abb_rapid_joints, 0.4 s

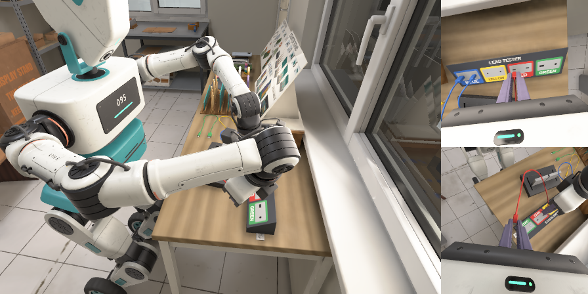R joints 101 25 -88 48 -60 106 -117, 544 -168 174, -27 36 -89, 57 80 16, 11. L joints 109 4 -113 67 -73 76 68, 564 12 80, 16 3 -99, 15 -99 -1, 11. Torso joints 224. Base. Camera 608 -594 657, -20 77 -61, 97 25 0
T_ROB_R: MoveAbsJ [101.0,25.3,-88.2,47.5,-59.9,106.4,-117.2], vmax, fine, tool0;
T_ROB_R: g_MoveTo 11.3;
T_ROB_L: MoveAbsJ [109.1,3.5,-112.7,66.9,-72.8,75.7,67.7], vmax, fine, tool0;
T_ROB_L: g_MoveTo 11.4;
Set_torso [224.3];
Set_base [0.0,0.0,0.0];

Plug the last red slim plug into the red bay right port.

T_ROB_R: MoveAbsJ [101.0,25.4,-88.2,47.6,-59.9,106.4,-117.2], vmax, fine, tool0;
T_ROB_R: g_MoveTo 0.3;
T_ROB_L: MoveAbsJ [107.5,2.3,-112.6,63.1,-71.9,76.8,65.2], vmax, fine, tool0;
T_ROB_L: g_MoveTo 0.3;
Set_base [0.2,0.0,0.0];
